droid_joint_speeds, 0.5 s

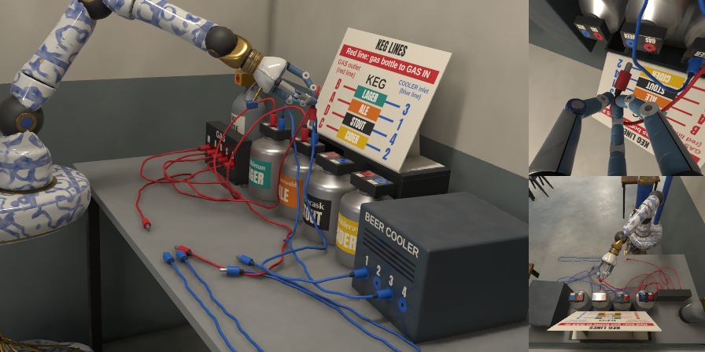R joints -6 29 -47 90 -108 -15 37, 674 -333 1115, 75 -46 -47, 54 84 3, 2, tips 0 -13 148, 5 4 147, -6 5 147. Torso joints 466. Base. Camera -202 -1684 1478, 46 82 -33, 88 -47 6

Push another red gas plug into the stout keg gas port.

[0.04, 0.42, 0.00, -0.16, 1.59, -0.06, -1.34, 1.00, 0.000, 0.000, 0.000, 0.000, 0.000, 0.000, 0.000, 0.000, 0.000, 0.000, 0.000, 0.000, 0.000]
